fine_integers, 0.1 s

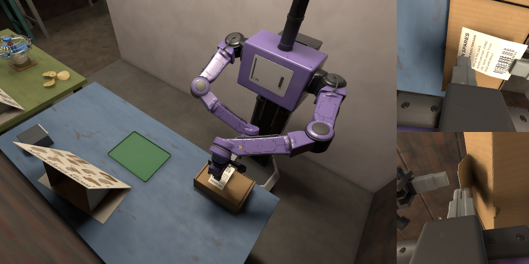R 493 78 114, 98 11 -15, -14 -2 -99, 0. L 593 90 147, 0 1 -100, -99 -11 0, 0. Base. Camera 1015 334 1017, -49 -42 -77, -67 74 2
49284,7832,11443,-13757,12230,-10600,13,59335,9041,14692,-23435,20891,82,0,0,0,0

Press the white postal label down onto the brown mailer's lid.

49393,7859,9524,-13965,12444,-10428,21,59358,8972,10797,-23490,20943,35,34,2,0,5
